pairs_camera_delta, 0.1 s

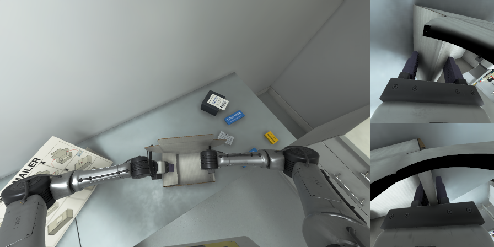R 136 222 732, 20 38 90, 97 -17 -15, 19. L -96 232 694, 50 30 81, 86 -28 -43, 57. Base. Head -6 66. Camera 788, 0 -41 -91

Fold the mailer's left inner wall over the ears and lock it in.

R: position x=+1 y=+2 z=+2 rotation rx=+0.2 ry=+1.9 rz=-1.0 grip=-7 | L: position x=+3 y=+4 z=+6 rotation rx=-1.0 ry=-5.5 rz=+2.4 grip=-8 | base forward=+0 left=+0 turn_left=+0.0 | head pan=+0.1 tilt=-0.1
